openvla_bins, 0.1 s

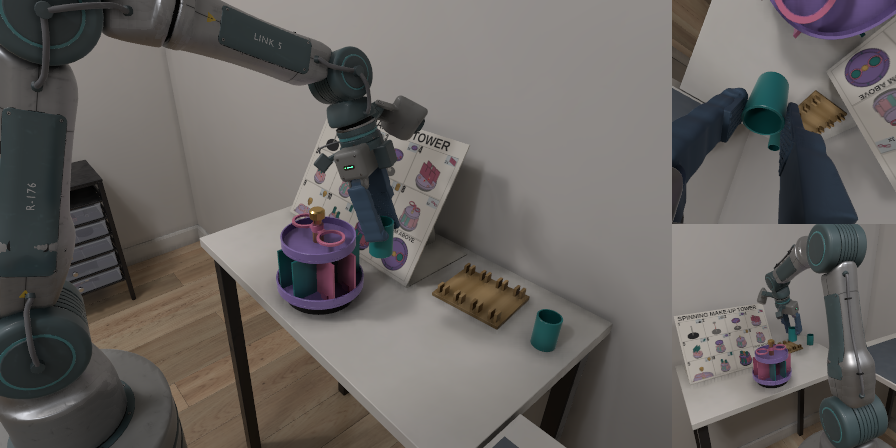R 86 -1 778, 33 88 33, 44 -45 78, 39. Base. Camera 1370, -2 -87 -49

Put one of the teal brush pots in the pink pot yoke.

112 118 132 128 133 131 93 128 128 128
